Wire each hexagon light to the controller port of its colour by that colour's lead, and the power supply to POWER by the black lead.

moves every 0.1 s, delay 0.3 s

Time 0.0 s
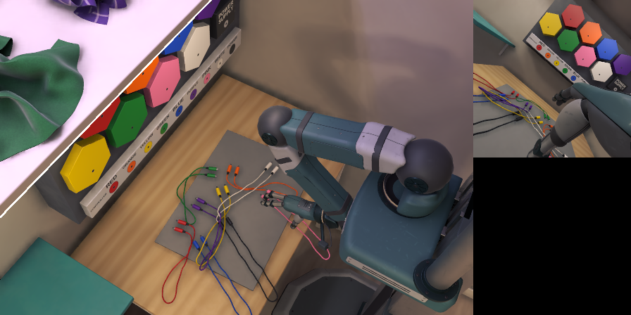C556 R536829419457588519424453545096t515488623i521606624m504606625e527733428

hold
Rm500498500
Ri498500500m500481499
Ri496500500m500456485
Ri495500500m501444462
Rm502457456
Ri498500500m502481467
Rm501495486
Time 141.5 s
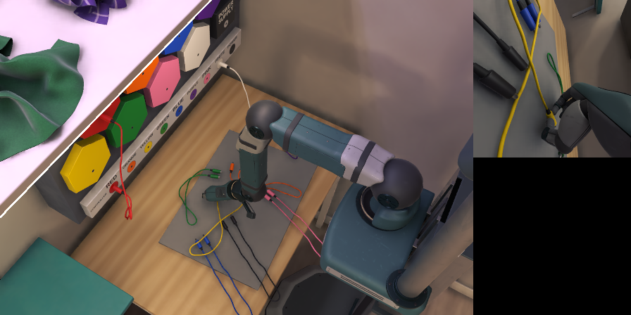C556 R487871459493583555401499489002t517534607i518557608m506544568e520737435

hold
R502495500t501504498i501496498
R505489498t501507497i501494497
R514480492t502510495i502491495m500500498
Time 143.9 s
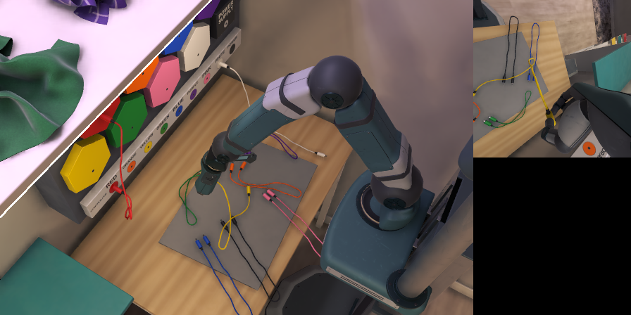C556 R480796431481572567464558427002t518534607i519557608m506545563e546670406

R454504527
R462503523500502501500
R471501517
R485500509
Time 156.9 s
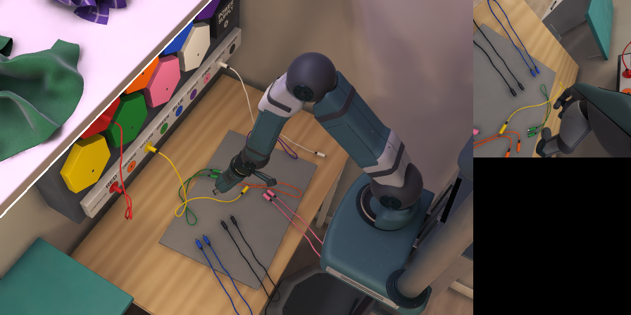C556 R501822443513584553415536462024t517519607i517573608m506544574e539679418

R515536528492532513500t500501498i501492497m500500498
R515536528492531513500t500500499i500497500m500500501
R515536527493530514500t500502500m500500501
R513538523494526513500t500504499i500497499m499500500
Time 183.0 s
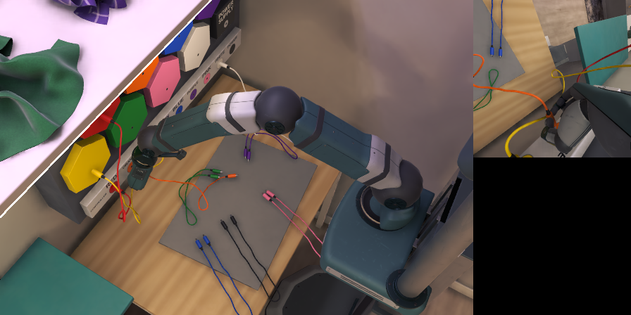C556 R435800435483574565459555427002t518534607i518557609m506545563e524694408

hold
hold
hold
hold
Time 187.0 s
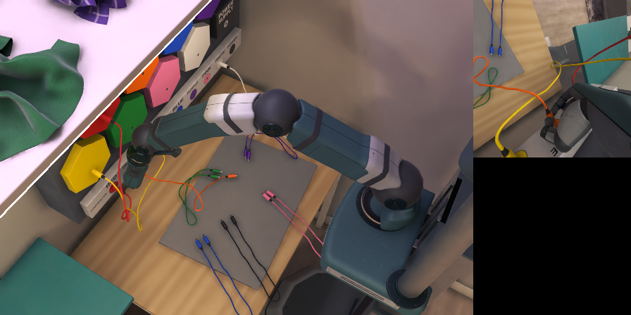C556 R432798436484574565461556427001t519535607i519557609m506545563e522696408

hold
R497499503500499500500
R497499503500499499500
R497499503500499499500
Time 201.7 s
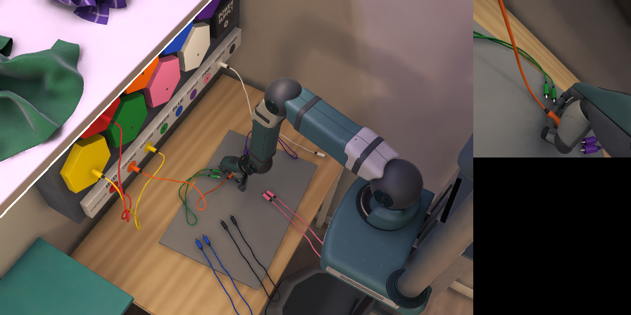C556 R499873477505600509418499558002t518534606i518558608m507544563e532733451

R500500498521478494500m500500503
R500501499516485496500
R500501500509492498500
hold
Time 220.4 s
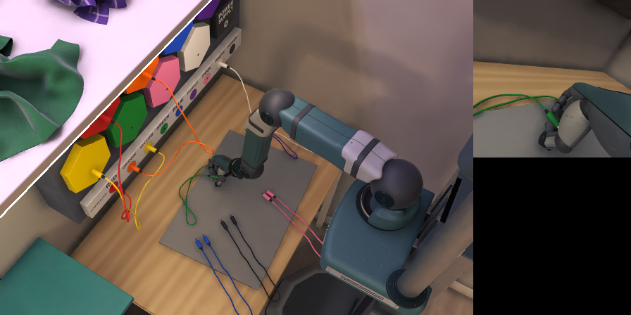C556 R482873476461591485465500593012t517527606i517566608m506543574e529740448

Rt500505500i500495500
hold
hold
Ri501495500
Ri501495500
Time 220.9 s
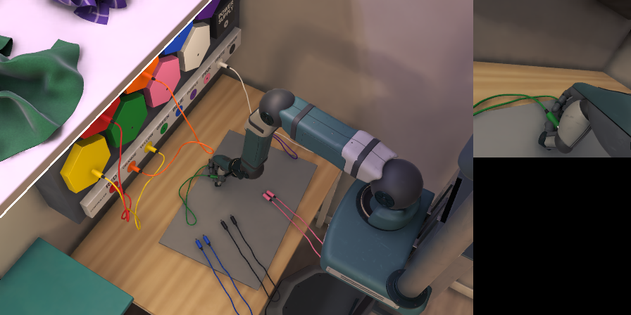C556 R482873476461591485465501593010t517529606i517565608m506543575e529740448

Rt500502500i501495500
Rt500499499i500499499m500500499
Rt500503498i500497498m500500497
Rt501506496i501494496
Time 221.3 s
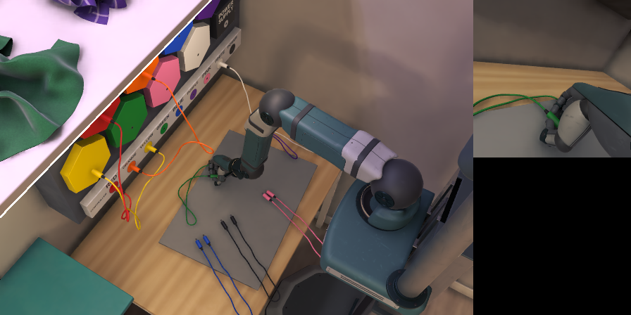C556 R482873476461591485465500593005t518532606i518559608m506543575e529740448

Rt501507497m500500497
Rt501506498i501494498m500500497
Rt500504499i501495498m500500497
Rt500503500i501496499m500500497
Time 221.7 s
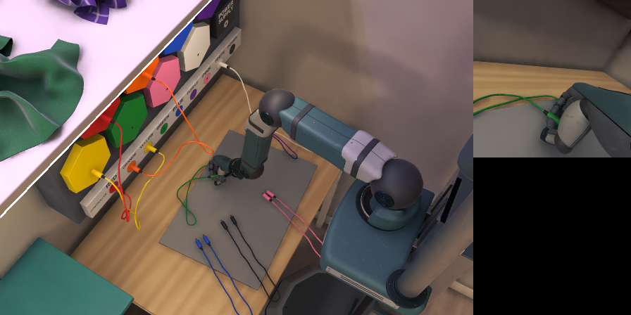C556 R482873476461591485465501593002t518534605i519558607m506544572e529740448

Rt500502500i500497499m500500497
Rm500500497
R500500500501499499500m500500497
R500500500503495496500t500501500i501498499
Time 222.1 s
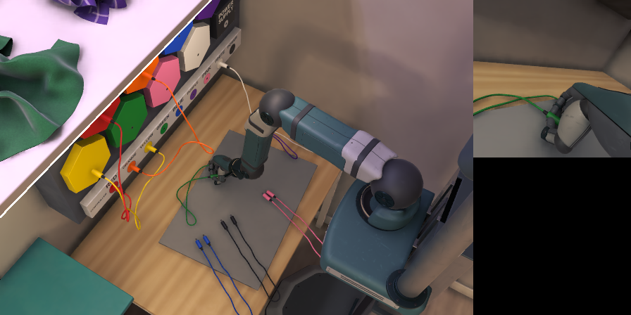C556 R482873476461591485465500594001t518534605i519558607m506544569e529740448

R499500500505489491500t500499500i500498499m500501499
R499499500508482485500m500500501
R499499500511476482500m500500502
R499499500513472482500t500501499
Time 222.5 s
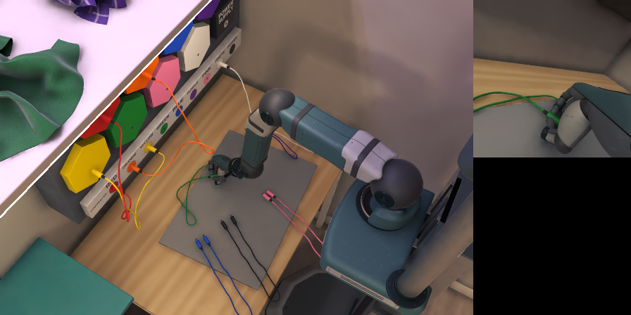C556 R483873476465593485460499591002t518534606i519558608m506544565e529739448

R499499499515471484500
R498499499516470486500
R498500500518470487500
R499500500520471489500
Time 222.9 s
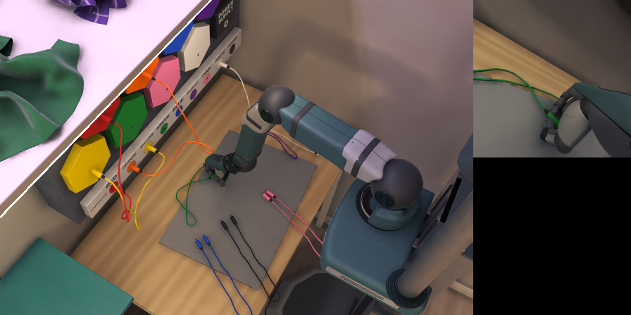C556 R483873476494600495429499571003t518533606i518558608m506544567e528736447

R500500499521471491500
R500500498523473493500
R500500498524475496500
R500500499520481497500
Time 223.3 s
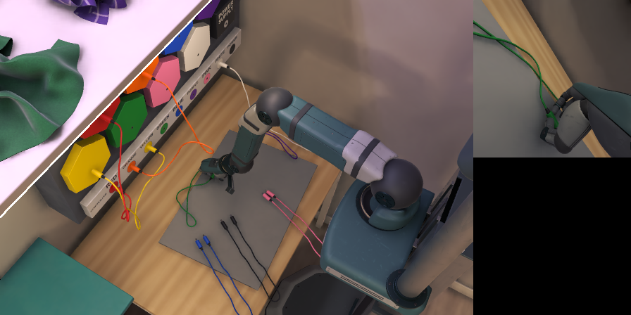C556 R483872477507597524406499533002t518533606i518558608m506544567e527736445

R500500499514487498500
R500500500508494500500
R500501500503498500500
hold
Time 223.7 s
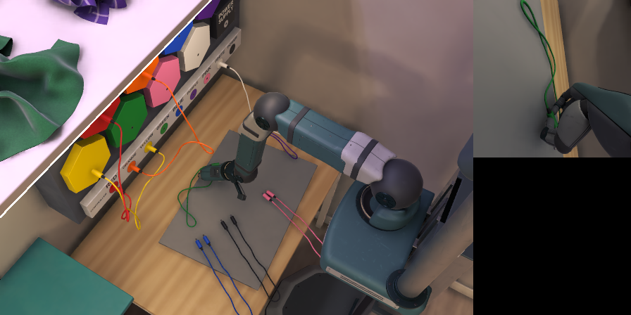C556 R483872478500584554400500501002t518533606i518558608m506544567e525738443

hold
R502495499t499502500m500500502
R506489496t500504498i501495497m500500501
R517484490t500508497i502492496m500500499
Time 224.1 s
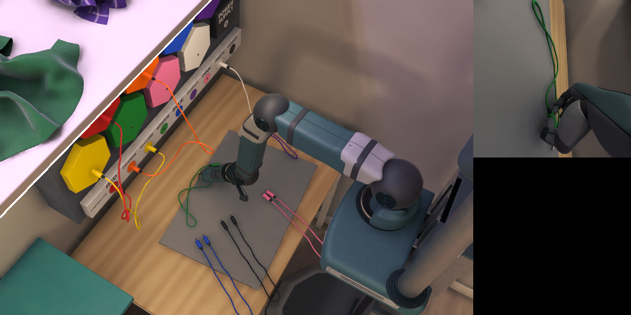C556 R483872478498582557400500497002t518533606i518558608m506544567e525739443

R528481484500501500500m500500497
R534479481t501510496i502491496
R535478480500501500500t501512494i501489494m500500497
R535475479500500499500t501513493i501488493m500501498
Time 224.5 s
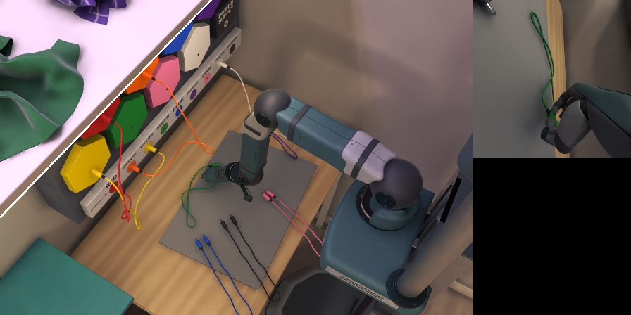C556 R488867475499582557400500497001t518534606i519557607m507544567e525735443

R533471479501498496500t502515491i503486491
R528465478503493493500t502516491i503484490m500501499
R521460478504489489500t503518490i501483488
R510456480505484485500
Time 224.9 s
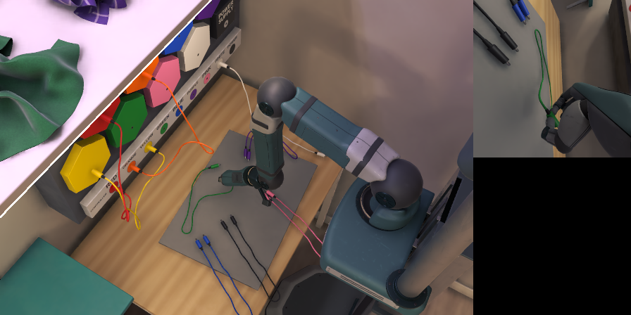C556 R501858467499582557400500498001t518535606i519557607m507544564e527724443

R500453482506479482500
R494451484506477481500
R492451485506475482500
R491451484506474482500
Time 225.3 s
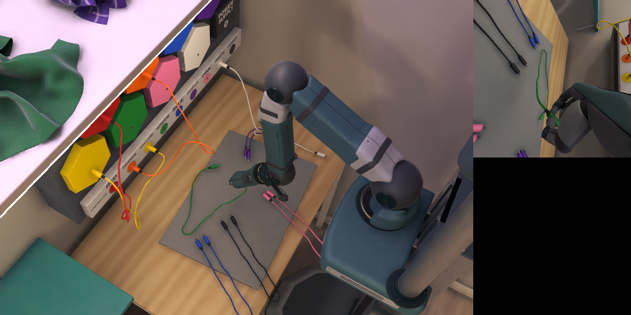C556 R510838457502578563404519479001t517535606i519557608m507545563e530705437

R490451484505474482500
R488452486504474483500
R483454490504474484500
R471462501503478487500
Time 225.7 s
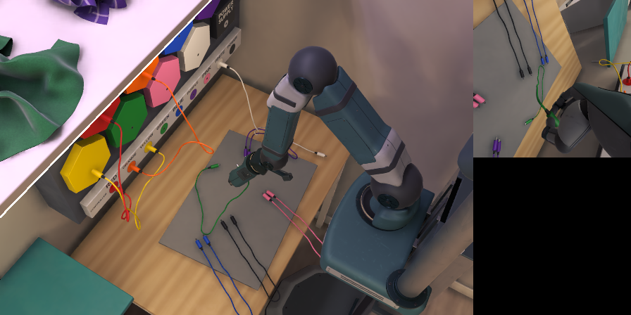C556 R507817450496571570426545450000t517535606i519557608m507545563e540681423

R459472512502484490500
R451485521501491494500
R449496526
R451502528500500499500
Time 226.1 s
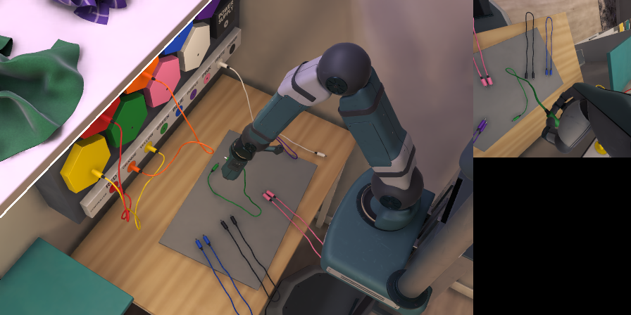C556 R497800448487569571458561433000t517535606i519557608m507545563e552668413

R452503528500501500500
R452503528t503519489i504482488
R453503527
R461503523500501501500
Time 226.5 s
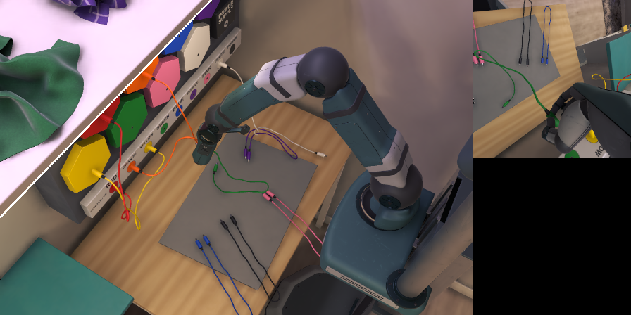C556 R476798459487569571464563431000t517535606i519557608m507545563e544674416

R472502517
R485501509
Rt502517490i504483489
Rt502513493i503486492m500500499
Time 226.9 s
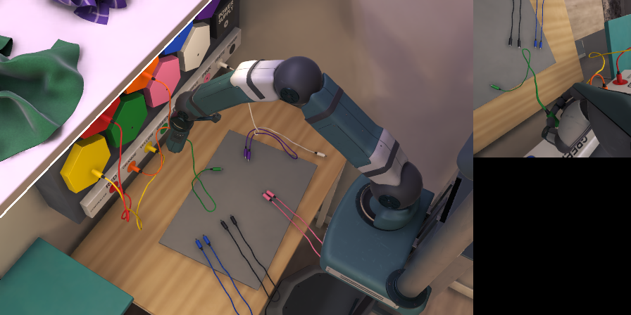C556 R457799469488569571463563432000t518535606i519557608m507545563e534687422

Rt501509496i502490495m500501498
Rm500500499
hold
hold
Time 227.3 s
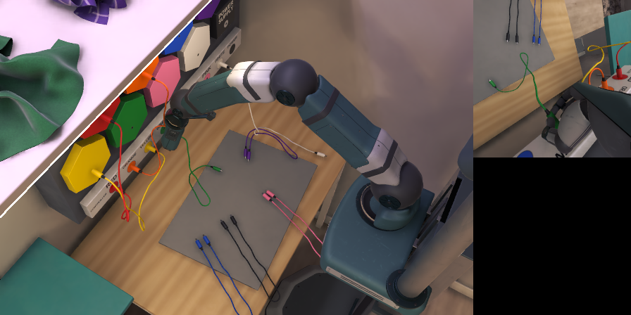C556 R455800471487569571462563432000t517535606i518557608m507545563e532690423

hold
hold
hold
hold
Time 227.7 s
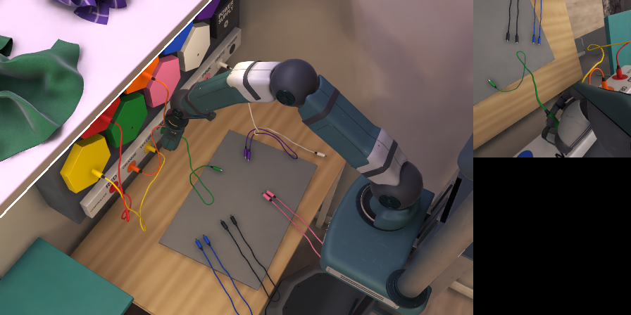C556 R455800470487569571462563432001t517535606i519557608m507545562e532689423

hold
hold
hold
R498500502500499499500
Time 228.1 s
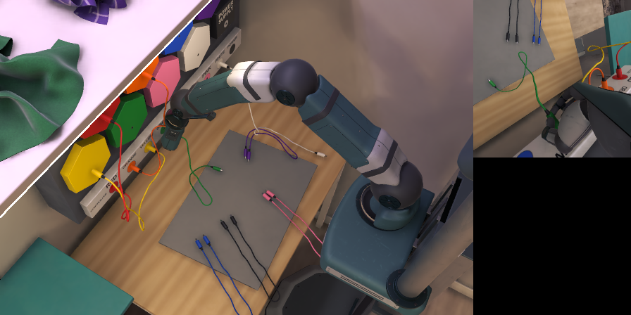C556 R455800470487569571462563432001t517535606i519557608m507545562e532689423

R496500503500498498500
R496500503
R497500503
R498499502
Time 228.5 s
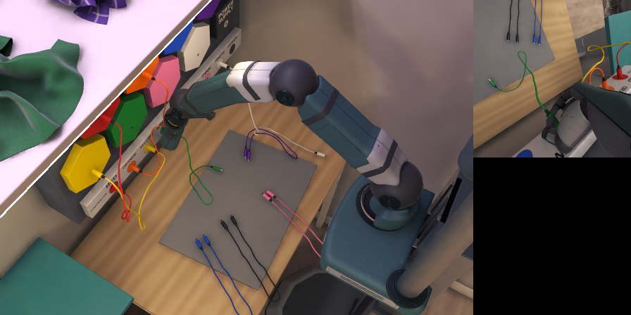C556 R454800471487569571464563432001t517535606i519557608m507545562e532690423

R498499502
R497500501t501511494i502488493m500500501
R497501500t502513493i503487492
Rt502515492i502485491
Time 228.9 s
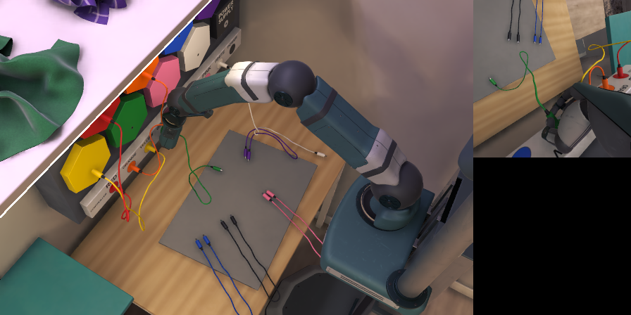C556 R453799472487569571465564431001t517535606i519557608m507545562e531691424

R498499501t502517490i502484489
R497497501t502519489i504482488
R497495500t502520488i504481487
R496494499
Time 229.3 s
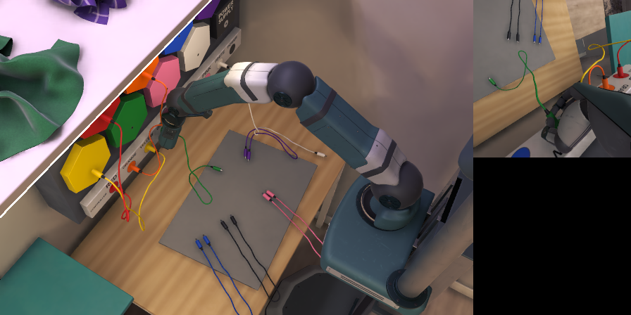C556 R453800472487569571465564431001t518535606i518556608m507545563e531692424

R495494498
hold
hold
hold
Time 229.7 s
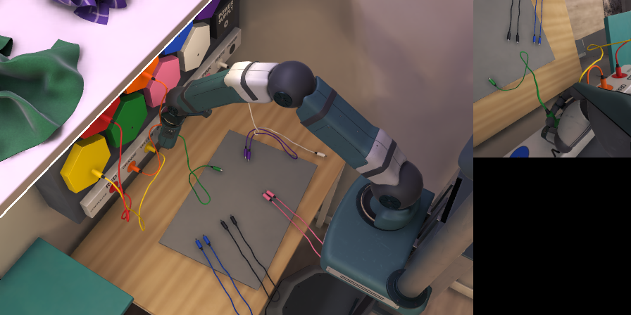C556 R453799471487570571465563431001t518535606i519557608m507545563e531691424

hold
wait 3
R495497501500499500500
R493496501
R492496502
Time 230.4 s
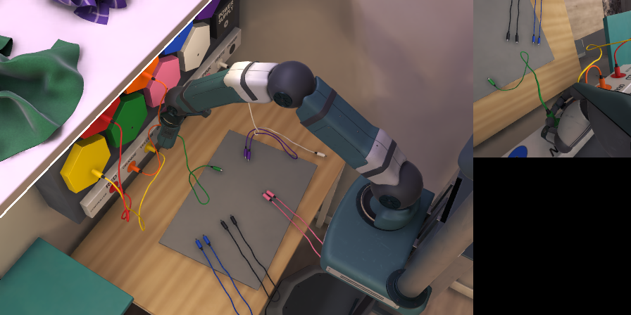C556 R452798471487570571465563431001t519535607i519557609m507545563e531691424

R492496503
hold
hold
hold
